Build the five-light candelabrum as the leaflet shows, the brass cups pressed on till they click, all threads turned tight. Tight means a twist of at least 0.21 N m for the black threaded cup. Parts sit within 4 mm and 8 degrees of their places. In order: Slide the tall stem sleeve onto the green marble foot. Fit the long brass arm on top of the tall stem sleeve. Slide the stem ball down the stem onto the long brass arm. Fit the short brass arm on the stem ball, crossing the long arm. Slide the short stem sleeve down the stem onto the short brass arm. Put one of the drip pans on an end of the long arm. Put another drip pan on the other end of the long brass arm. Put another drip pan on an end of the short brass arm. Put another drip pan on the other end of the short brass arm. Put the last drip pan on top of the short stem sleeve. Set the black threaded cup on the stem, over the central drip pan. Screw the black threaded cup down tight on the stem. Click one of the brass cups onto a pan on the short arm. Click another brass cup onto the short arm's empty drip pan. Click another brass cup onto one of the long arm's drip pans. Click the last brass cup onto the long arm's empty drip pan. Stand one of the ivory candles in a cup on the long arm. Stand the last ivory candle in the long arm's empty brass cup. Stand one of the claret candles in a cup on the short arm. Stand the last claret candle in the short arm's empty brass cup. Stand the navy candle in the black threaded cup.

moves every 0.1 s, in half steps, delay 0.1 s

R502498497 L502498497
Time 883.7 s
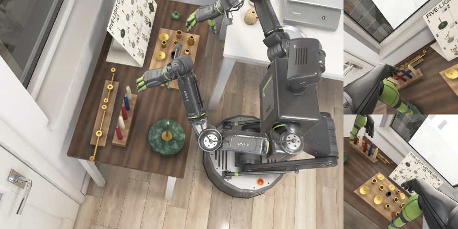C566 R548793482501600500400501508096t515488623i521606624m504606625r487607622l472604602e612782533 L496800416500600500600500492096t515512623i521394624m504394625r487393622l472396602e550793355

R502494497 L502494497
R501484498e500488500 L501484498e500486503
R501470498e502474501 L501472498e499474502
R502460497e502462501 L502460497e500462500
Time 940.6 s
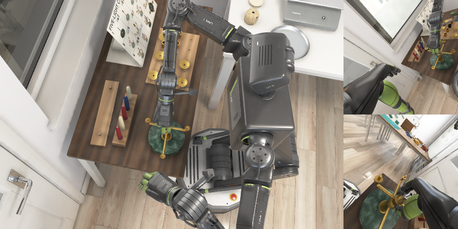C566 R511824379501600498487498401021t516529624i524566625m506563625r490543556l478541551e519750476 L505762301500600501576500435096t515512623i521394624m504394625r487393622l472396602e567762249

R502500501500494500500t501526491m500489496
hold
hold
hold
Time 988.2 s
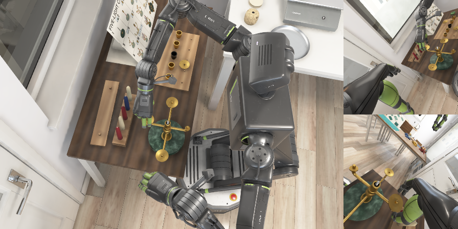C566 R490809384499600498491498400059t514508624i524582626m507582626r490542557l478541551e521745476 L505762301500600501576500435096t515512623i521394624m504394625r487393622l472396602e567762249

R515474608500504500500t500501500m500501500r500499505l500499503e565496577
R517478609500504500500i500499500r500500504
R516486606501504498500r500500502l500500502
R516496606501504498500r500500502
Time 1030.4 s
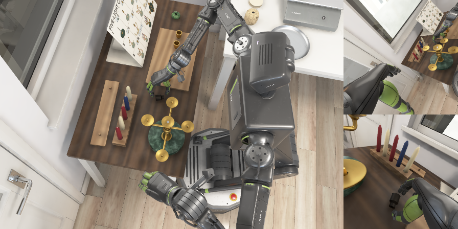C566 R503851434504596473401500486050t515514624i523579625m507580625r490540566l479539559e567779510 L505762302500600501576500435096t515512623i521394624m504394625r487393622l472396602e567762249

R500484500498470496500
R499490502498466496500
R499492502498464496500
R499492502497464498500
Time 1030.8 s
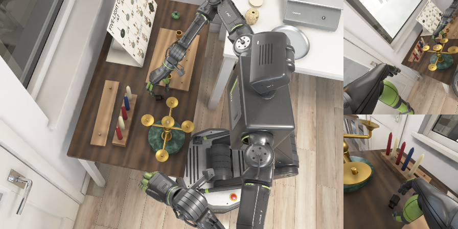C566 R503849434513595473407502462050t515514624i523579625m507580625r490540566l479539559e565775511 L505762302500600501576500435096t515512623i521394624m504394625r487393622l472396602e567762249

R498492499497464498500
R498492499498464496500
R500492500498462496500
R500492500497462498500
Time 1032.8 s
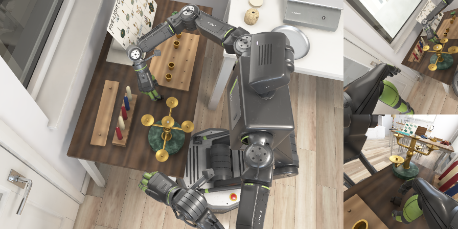C566 R499848434542591505513500401050t515514624i523579625m507580625r490540566l479539559e535784491 L505762301500600501576500435096t515512623i521394624m504394625r487393622l472396602e566762249

R502502501500498500500
hold
hold
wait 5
R506506489
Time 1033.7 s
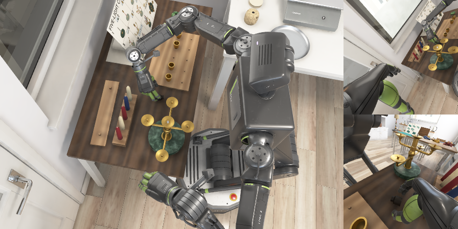C566 R499848434542591505513500401050t515514624i523579625m507580625r490540566l479539559e534784490 L505762301500600501576500435096t515512623i521394624m504394625r487393622l472396602e566762249

R507516480e492500491
R507524483e493506490
R503524492
R504526498
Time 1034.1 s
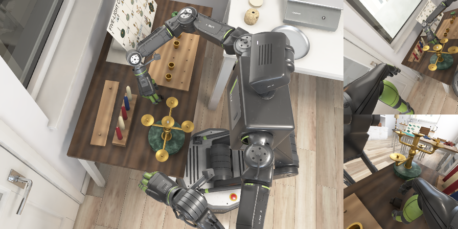C566 R500852431542591506513500401050t515514624i523579625m507580625r490540566l479539559e533784489 L505762301500600501576500435096t515512623i521394624m504394625r487393622l472396602e567762249

R502524501
R502516501
hold
hold
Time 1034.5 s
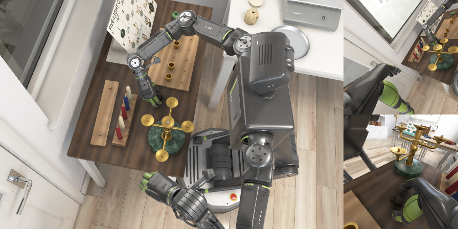C566 R501857431542591505513500401050t515514624i523579625m507580625r490540566l479539559e533787487 L505762302500600501576500435096t515512623i521394624m504394625r487393622l472396602e567762249

hold
Rt500512500i500489500m499488500
hold
Rt500511500i500489500m500488500
Rt500509500i500491500m500495500
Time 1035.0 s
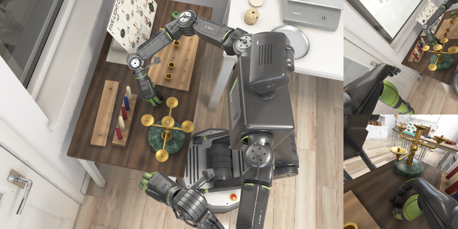C566 R500857430542591505513500401030t515524624i523570625m506569625r490540566l479539559e533787487 L505762301500600501576500435096t515512623i521394624m504394625r487393622l472396602e567762249

Rt499498500i500496500m501500500
Rt500503499i500499500m500497499
Rt501514496i499495498m500493497r500500498l500500498
Rt503524493i499491497m499489496r500500497
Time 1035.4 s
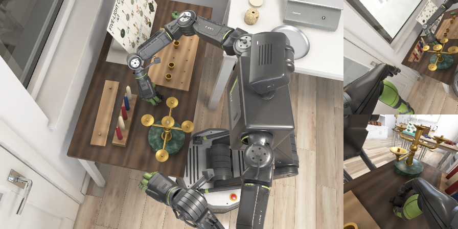C566 R500857430542591505513500401027t515525624i524566626m507567625r490540566l479539559e533787487 L505762301500600501576500435096t515512623i521394624m504394625r487393622l472396602e567762249

R502484501t503525492i499489497m499488496r500500497l500500497
R502460501t502525492i499488497m499487496r500500497
R503454502498500509500i498488496r500500497l501501498
R506470502498500523500m500487495r500500497l501501498
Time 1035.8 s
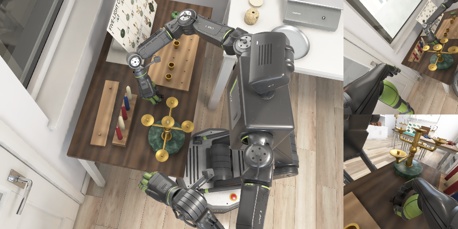C566 R500853430542591505513500401023t516528624i524566625m506567625r490540562l479540556e533786488 L505762301500600501576500435096t515512623i521394624m504394625r487393622l472396602e567762249

R509484502495500534500r500500497l500501498
R509488502496500536500
R508490503496500536500r500501497l500500498e540480537
R506492502494500538500
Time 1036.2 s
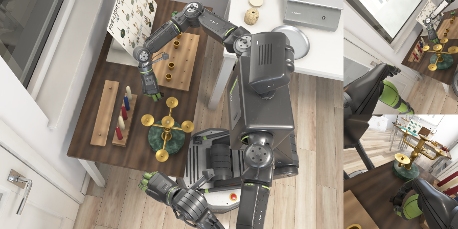C566 R501849431517598503513501401023t516527624i523565625m507566625r490540559l479541553e543781498 L505762302500600501576500435096t515512623i521394624m504394625r487393622l472396602e567762249

R507492500494500538500l500501498
R509492502494500535500
R509492502494500535500i499489497r499501499
R507492500494500538500
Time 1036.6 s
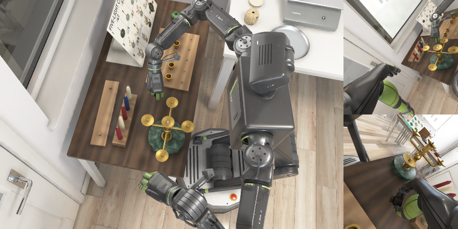C566 R501847431490599499513500401023t516527624i523565625m507566625r490541557l478542551e553778505 L505762302500600501576500435096t515512623i521394624m504394625r487393622l472396602e566762249

R509496502494500538500
R509496504496500536500r500502499
R510498503496500536500
R510500503494500538500
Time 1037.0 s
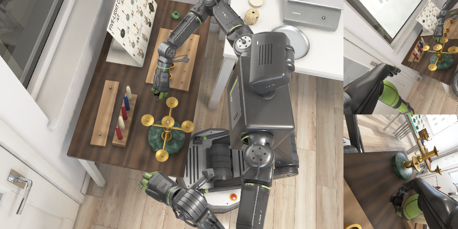C566 R501846431462592495513500401023t516527624i524565625m507566625r490543556l478542551e563776510 L505762302500600501576500435096t515512623i521394624m504394625r487393622l472396602e566762249

R510504503494500538500
R509506502496500536500
R507506500496500536500
R504506501495500534500
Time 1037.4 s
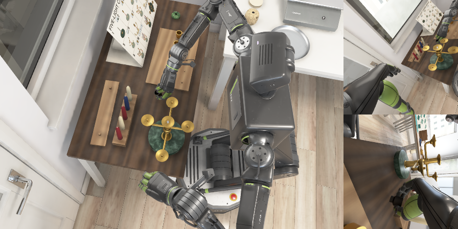C566 R502847431438578492513500401023t516527624i524565625m507566625r490543555l478542551e570776512 L505762302500600501576500435096t515512623i521394624m504394625r487393622l472396602e566762249

R504506501496500529500
R504506501498500526500
R504506501497498525500
R504506501498498523500
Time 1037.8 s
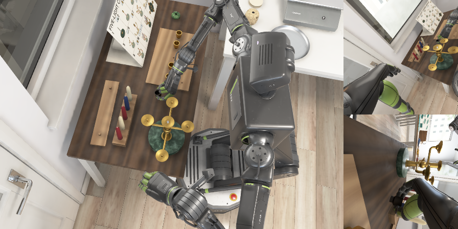C566 R502848431422562490513500401023t516527624i524565625m507566625r490543555l478542551e578782511 L505762302500600501576500435096t515512623i521394624m504394625r487393622l472396602e566762249

R504508501498500523500
R503512502498500523500
R502512504498500516500
R500504503500502507500
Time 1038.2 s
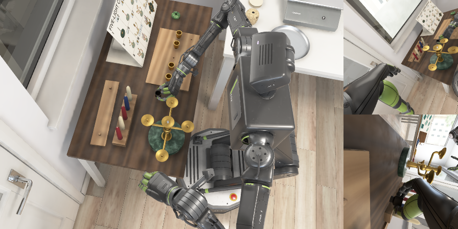C566 R503849431414550488514500401023t516527624i524565625m507566625r490543555l478542551e585789510 L505762302500600501576500435096t515512623i521394624m504394625r487393622l472396602e566762249

R500500500
hold
hold
hold
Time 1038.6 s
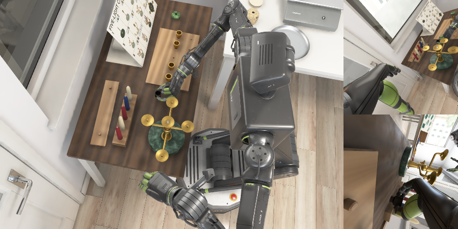C566 R503850431412547489513500401023t516527624i524565625m507566625r490543555l478542551e587792509 L505762302500600501576500435096t515512623i521394624m504394625r487393622l472396602e566762249

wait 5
R502514501
R502526501
R500518500
hold
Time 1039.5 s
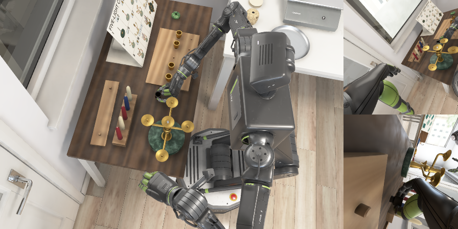C566 R503854431412547489513500401023t516527624i524565625m507566625r490543555l478542551e587794508 L505762302500600501576500435096t515512623i521394624m504394625r487393622l472396602e566762249

R500500500501500498500
hold
R503498500
hold
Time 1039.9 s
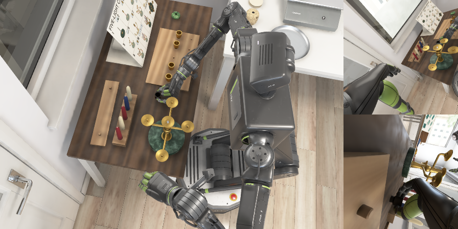C566 R503854431413548489513500401023t516527624i524565625m507566625r490543555l478542551e587794508 L505762302500600501576500435096t515512623i521394624m504394625r487393622l472396602e566762249

hold
hold
R500504500
R500508500
R500510500
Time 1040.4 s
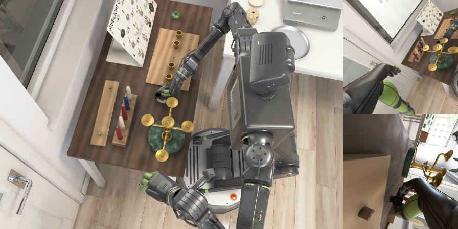C566 R503855431413548489513500401023t516527624i524565625m507566625r490543555l478542551e587794508 L505762302500600501576500435096t515512623i521394624m504394625r487393622l472396602e566762249

R502510501
R502498501
R500496503
hold
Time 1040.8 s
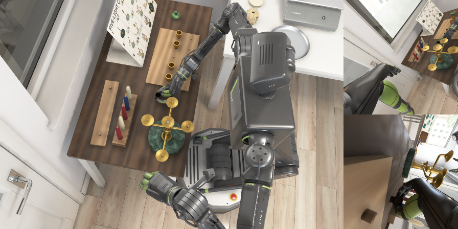C566 R503855431413547489513500401023t515527624i524565625m507566625r490543555l478542551e587795507 L505762302500600501576500435096t515512623i521394624m504394625r487393622l472396602e566762249

hold
hold
hold
Rt502513497i499494499m499493498
Rt499500500i500499500m500499500
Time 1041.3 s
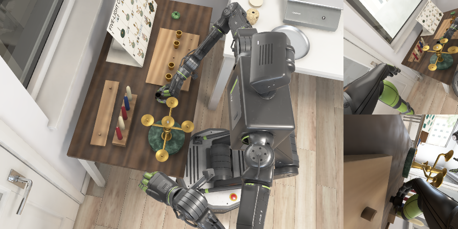C566 R503855431413547489513500401023t515527624i524565625m507566625r490543555l478542551e587794508 L505762302500600501576500435096t515512623i521394624m504394625r487393622l472396602e566762249

Rt500498500i500502500m500502500
Rt500496500i500504500m500504500
Rt500491500i500511500m500511500r500499502l500499501
Rt500490500i500511500m500511500r500496503l500500503
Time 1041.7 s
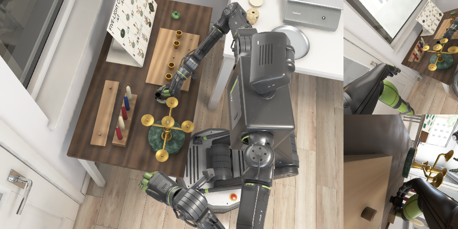C566 R503855431413547489513500401031t515523625i524569626m507570626r490543556l478542551e587794508 L505762302500600501576500435096t515512623i521394624m504394625r487393622l472396602e566762249

R500498500t500493500r500499505l500499504
Rm500502500r500499504
Rr500500506l501498505
Rl501498503
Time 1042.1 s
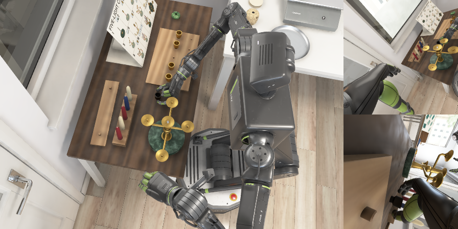C566 R503855431413548489513500401049t515515625i524578625m507579626r490540562l478540556e587794508 L505762302500600501576500435096t515512623i521394624m504394625r487393622l472396602e566762249

Rt500501500r500500504l501499503
Rt500501500m500500499
R500496500
Rl500500501
R502482501
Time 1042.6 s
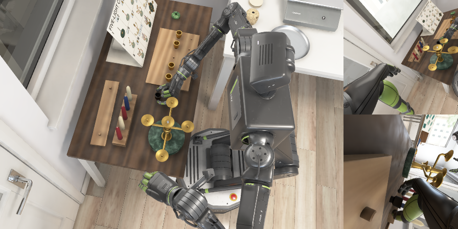C566 R503855431413547489513500401048t515515625i524578625m507578625r490540566l479539559e587794508 L505762302500600501576500435096t515512623i521394624m504394625r487393622l472396602e566762249

R502458501
R502448501504500495500
R499454504509504487500
R498462506514508478500
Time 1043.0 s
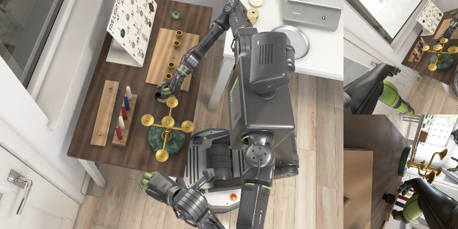C566 R503846431414550490513502401048t515515625i524578625m507578625r490540566l479539560e585787511 L505762302500600501576500435096t515512623i521394624m504394625r487393622l472396602e566762249

R496470505517508473500
R496480505515506469500
R496490505509502464500
R496494502502500464500
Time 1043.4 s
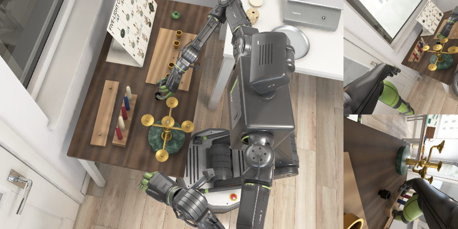C566 R502842433426568501509511401048t515515625i524579625m507578625r490540566l479539560e577780512 L505762302500600500576500435096t515512623i521394624m504394625r487393622l472396602e566762249

R496494499500498463500
R496496499498498462500
R494496498498498462500
R494496498500498463500
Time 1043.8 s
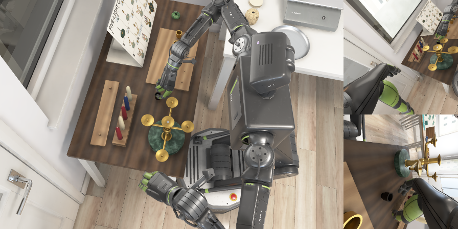C566 R502842433445584501513509401048t515515625i524579625m507578625r490540566l479539560e571781511 L505762302500600500576500435096t515512623i521394624m504394625r487393622l472396602e566762249

R494498498499500464500
R494498498499500464500
R493498500500498463500
R493498500500498463500
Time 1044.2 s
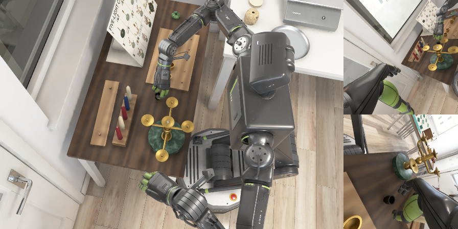C566 R501842432474596500516504401048t515515625i524579625m507578625r490540566l479539560e560787506 L505762302500600500576500435096t515512623i521394624m504394625r487393622l472396602e566762249

R494500498500498463500
R495510496501500471500
R496524495500500483500
R499524494500500493500
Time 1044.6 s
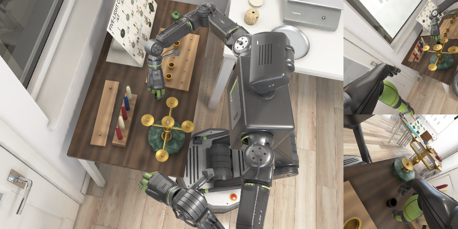C566 R501844432498600500518500402048t515515625i524579625m507578625r490540566l479539560e552791500 L505762301500600501576500435096t515512623i521394624m504394625r487393622l472396602e566762249

hold
hold
hold
R502500501
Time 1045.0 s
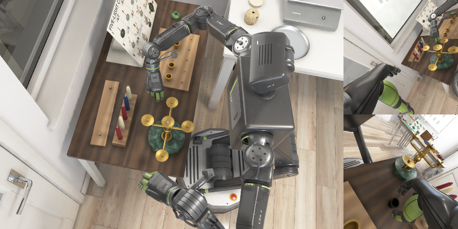C566 R501846431500600500518500402048t515515625i524579625m507578625r490540566l479539560e551791500 L505762302500600501576500435096t515512623i521394624m504394625r487393622l472396602e566762249

hold
hold
hold
hold
R503512502
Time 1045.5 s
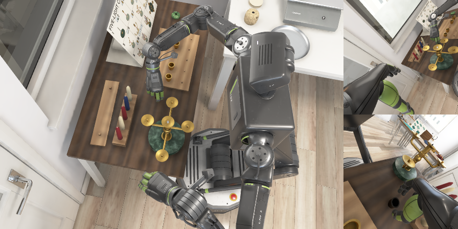C566 R501847431499600500518500402048t515515625i524579625m507578625r490540566l479539560e552792500 L505762302500600501576500435096t515512623i521394624m504394625r487393622l472396602e566762249

R502524504
R503528502
R502526501
R503516500
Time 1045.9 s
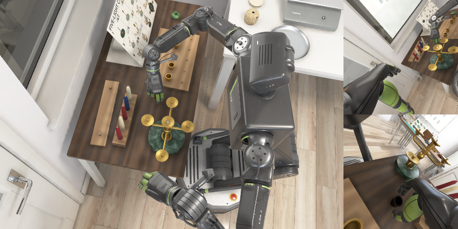C566 R501853431500600500518500402048t515515625i524579625m507578625r490540566l479539560e552794499 L505762302500600501576500435096t515512623i521394624m504394625r487393622l472396602e566762249

R502504501500500500500
hold
hold
Rt500506500i500494500m500495500
Rt500512500i500488500m500489500
